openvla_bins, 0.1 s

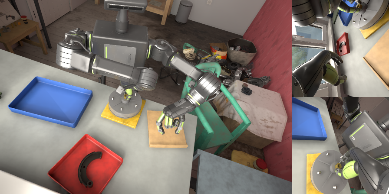R -92 -8 806, -16 63 76, -54 -70 47, 6, tips 15 32 124, 15 61 125, 7 45 63, -10 43 56, -22 41 51. L 92 128 654, -12 95 29, 99 8 14, 42, tips 15 -18 125, 24 -75 125, 7 -76 125, -10 -40 66, -22 -39 60. Base. Camera 733, 16 -63 -76

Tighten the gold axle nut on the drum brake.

128 128 128 122 153 157 0 128 128 128 128 128 128 128 128 128 128 128 128 128 128 128 128 128 128 128 128 128 111 128 128 128 128 128 128 128 128 128 128 128 128 128 128 128 128 128 128
